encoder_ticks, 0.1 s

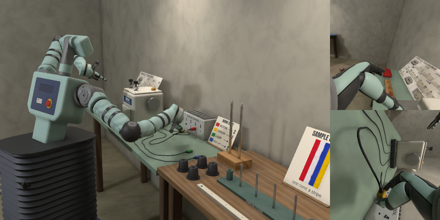R joints -1 66 24 104 113 -60 -78, 509 -475 57, 66 -21 -72, 29 96 -1, 7, tips 12 25 105, 13 51 105, 6 37 54. L joints 151 61 -112 144 116 -129 -105, 484 172 279, 85 -14 -51, -16 -99 1, 81, tips 13 10 103, 18 -89 104, 3 -89 105. Torso joints 121. Base. Camera -902 -1588 613, 73 64 -24, 66 -75 0
2037,2796,2319,3228,3335,1368,1164,7,12,25,105,13,51,105,6,37,54,3770,2741,778,3687,3362,576,852,81,13,10,103,18,-89,104,3,-89,105,121,0,0,2048

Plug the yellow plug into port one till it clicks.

2121,2830,2213,3264,3211,1436,1299,0,14,39,100,15,38,100,6,38,53,3770,2741,778,3688,3362,576,852,81,13,10,103,18,-89,104,3,-89,105,121,0,0,2048
